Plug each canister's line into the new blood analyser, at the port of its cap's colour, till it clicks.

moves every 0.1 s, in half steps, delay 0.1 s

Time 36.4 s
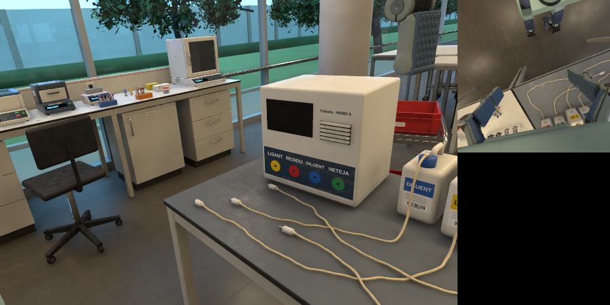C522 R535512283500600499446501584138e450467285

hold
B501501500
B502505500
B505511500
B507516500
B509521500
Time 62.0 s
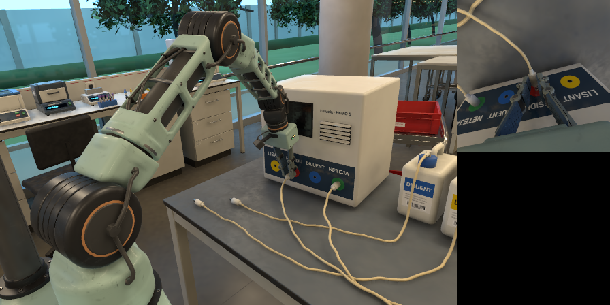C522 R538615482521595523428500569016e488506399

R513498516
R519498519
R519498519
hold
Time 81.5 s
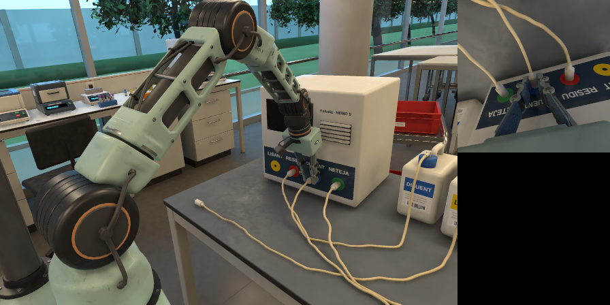C522 R553615469524594525429500570017e494502390

R526498529507500493500
R531498534
R529498531507500493500
hold
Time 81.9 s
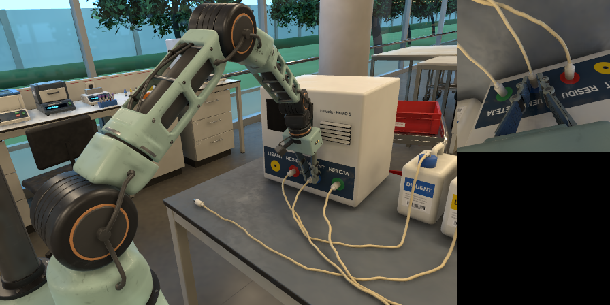C522 R554615470525594525429500570017e495504391

R515498517505500495500
R507498509504500499500
R502498502502500498500
R498498500
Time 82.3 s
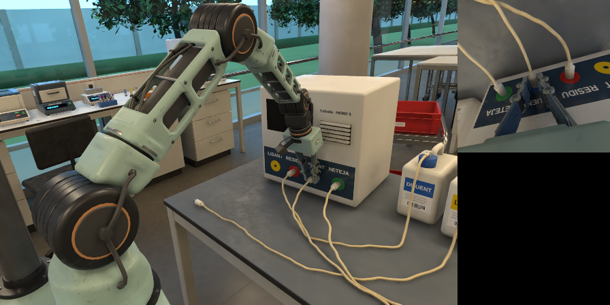C522 R554615470525593526429500570017e494503391

R498498500500500500500
hold
hold
R498498498500500500520
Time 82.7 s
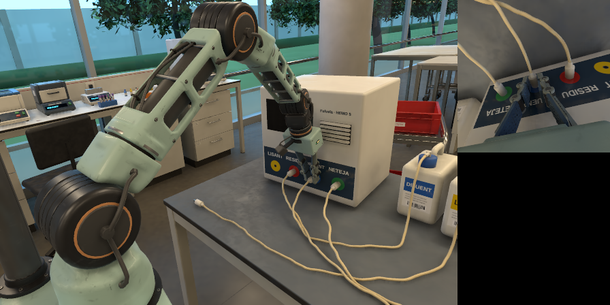C522 R554615470525593525429500570017e494502391

hold
hold
R500502500
hold
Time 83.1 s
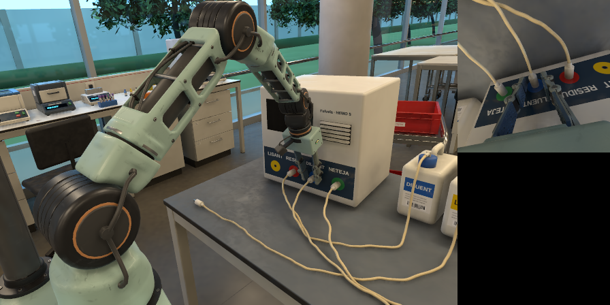C522 R554615470525593526429500570037e494502391

hold
hold
R495488495
R484472487
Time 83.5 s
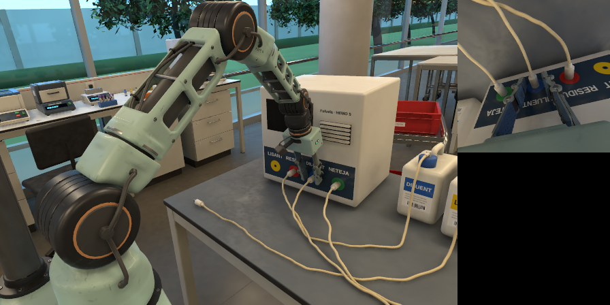C522 R553614469525593525429500570037e494501390

R461450479
R435442477500498500500
R405458486500486500500
R387482495500468500500
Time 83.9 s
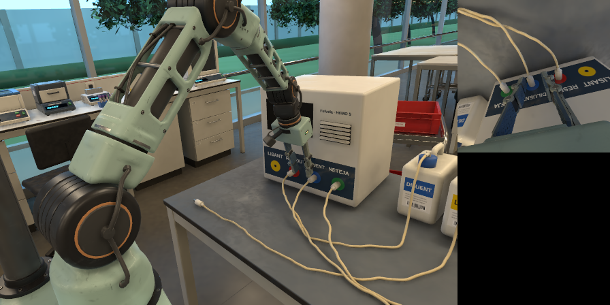C522 R540604466524593527426500567037e485490384

R378496504500450500500
R380500504498438500500
R381504507498432502500e518490466
R381504507500430502500e527498470
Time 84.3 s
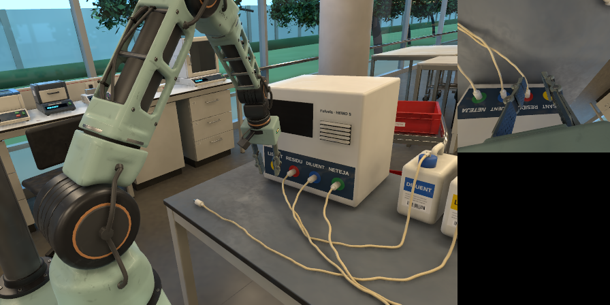C522 R514604467511593534405501530037e482484377

R381504509500430502500e526504478
R381502509500430502500
R379504508500430502500
R381506509502432502500
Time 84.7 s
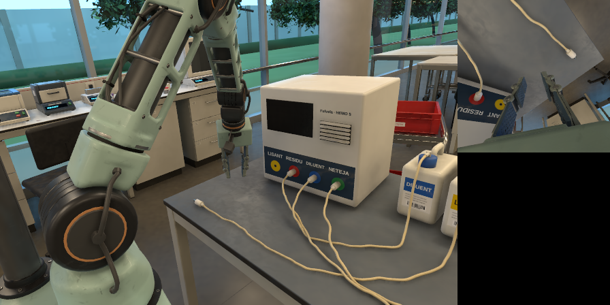C522 R488604469493593535402501478037e487486374

R385520509500432502500
R393538511500434502500
R419560509500450502500
R450572506502468502500
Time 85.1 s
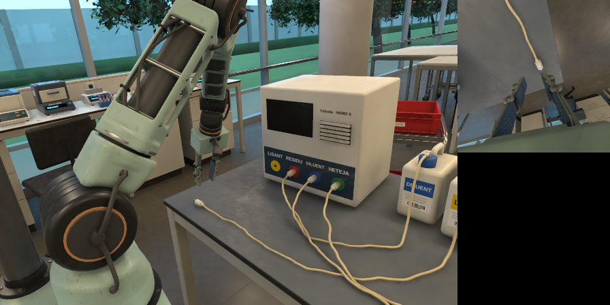C522 R465612471478594527422500437037e493494382

R475556502502484500500
R492532499500494500500
R496512499
hold
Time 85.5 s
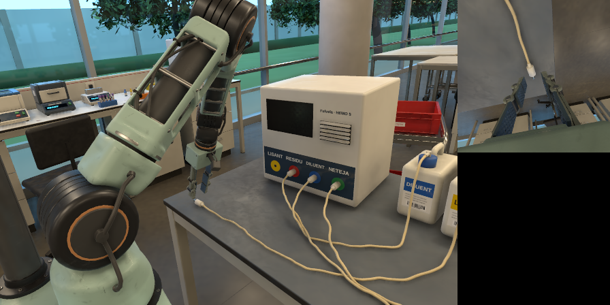C522 R462621471475593526427500431037e494499387

hold
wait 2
R501512504
R501526506
R501542508
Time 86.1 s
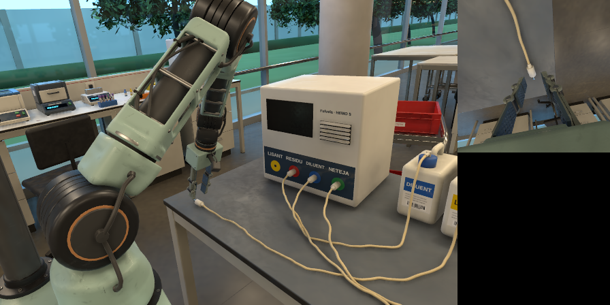C522 R462622472475593526427500431037e495501389

R499548506
R499538504
R500522500
hold
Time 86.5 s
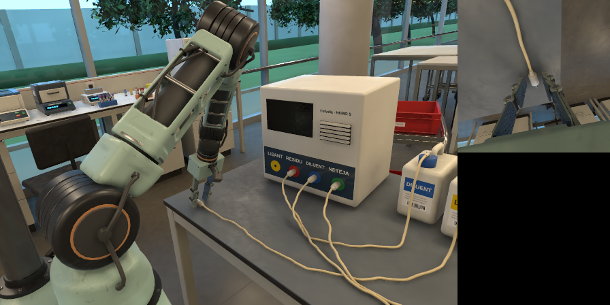C522 R462631473475593526427500431037e495506393

hold
hold
R500502500500500500463
hold
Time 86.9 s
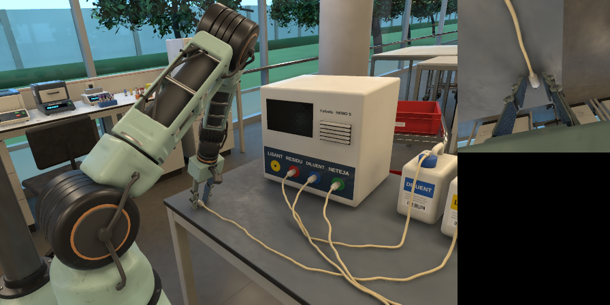C522 R462631473475593526427500431035e495505393

hold
hold
hold
hold
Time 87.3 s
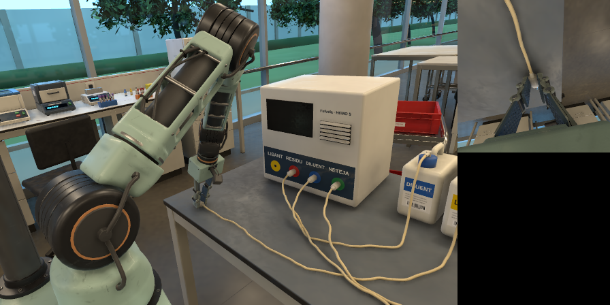C522 R462632473475593526427500431018e495506393

hold
hold
hold
hold
R500484500
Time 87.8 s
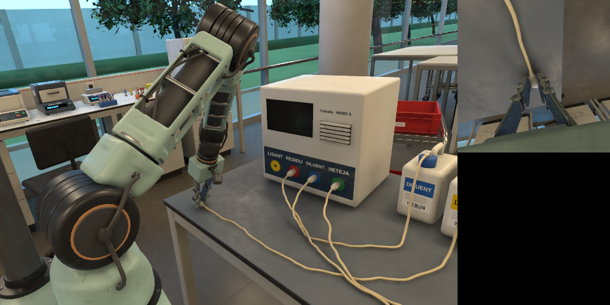C522 R462632473475593526427500431017e495506393

R500464500500504500500
R500434498500520500500
R504414501500540500500
R525410506498554500500
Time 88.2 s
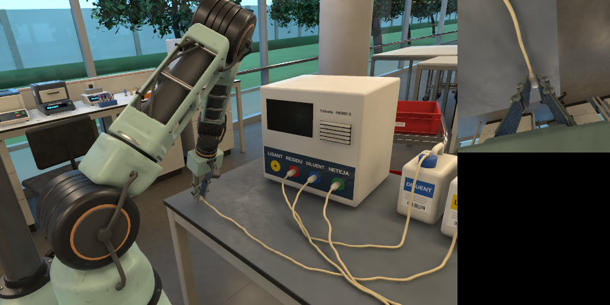C522 R462621473478593529420500439017e489495387

R554422515498564500500
R583454524500568500500
R601482529500568500500
R607498530500568500500
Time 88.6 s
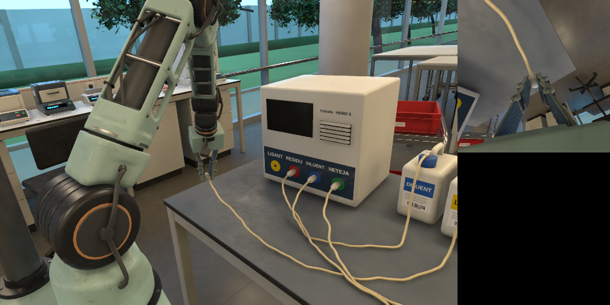C522 R476608476494593535401500483017e479487384

R607500530500570500500
R605500530500570498500
R604502532500568498500
R603512537500568498500
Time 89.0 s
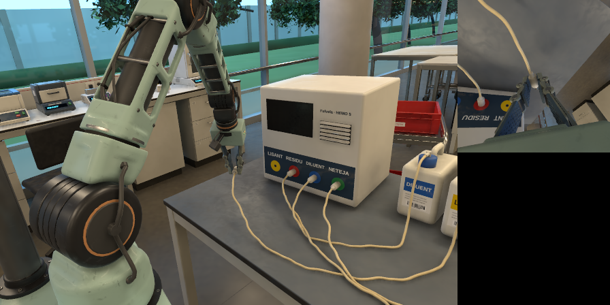C522 R499608482511593534406499534017e474490392

R600520543500564498500
R576530543498544498500
R553534537500524498500
R530528525500510498500
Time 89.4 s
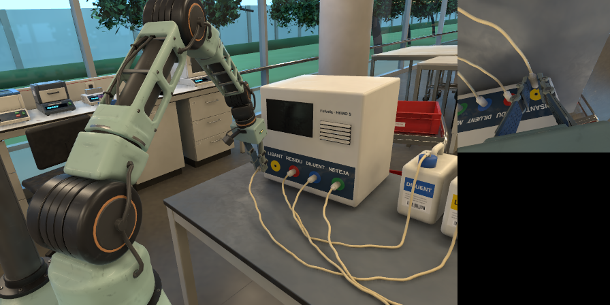C522 R518612491524594526426500568017e474502404

R514516512
R505506505
R502502500502500500500
hold
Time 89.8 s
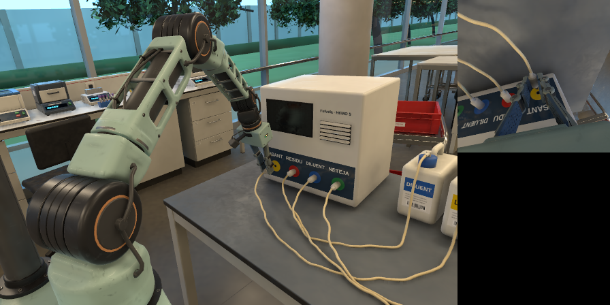C522 R521615493525593526428500570017e475504406

hold
R501498504
R505498507
R507498509
